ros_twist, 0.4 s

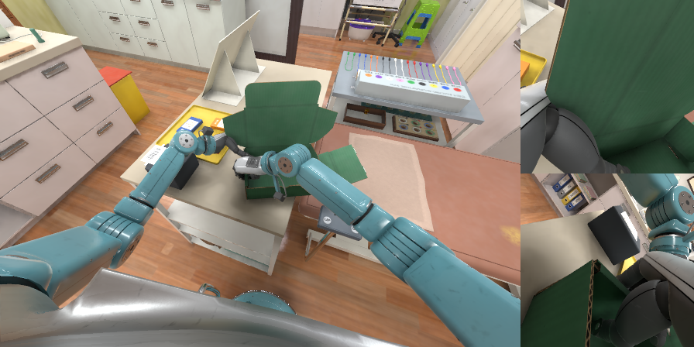R 494 140 31, 26 19 -95, 4 98 21, 5, tips 13 33 124, 21 50 124, 5 56 125. L 580 133 75, -2 -91 -42, -98 -6 18, 57, tips 9 -12 124, 21 -84 126, 4 -84 125. Base. Head 12 54. Camera 145 15 554, 58 12 -81, 21 -98 0

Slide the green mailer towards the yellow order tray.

right_twist: {linear: {x: 0.039, y: -0.003, z: 0.000}, angular: {x: 0.01, y: 0.00, z: -0.05}}
right_gripper: {position: 0.000}
right_thumb: {thumb_x: 0.006, thumb_y: 0.001, thumb_z: -0.003}
right_index: {index_x: 0.000, index_y: 0.000, index_z: 0.000}
right_middle: {middle_x: 0.000, middle_y: 0.000, middle_z: 0.000}
left_twist: {linear: {x: 0.042, y: -0.008, z: -0.001}, angular: {x: 0.00, y: 0.01, z: -0.04}}
left_gripper: {position: 0.057}
left_thumb: {thumb_x: 0.008, thumb_y: 0.005, thumb_z: 0.001}
left_index: {index_x: 0.000, index_y: 0.000, index_z: 0.000}
left_middle: {middle_x: 0.000, middle_y: 0.000, middle_z: 0.000}
cmd_vel: {linear: {x: 0.000, y: 0.000}, angular: {z: 0.000}}
head: {pan: 0.00, tilt: 0.00}
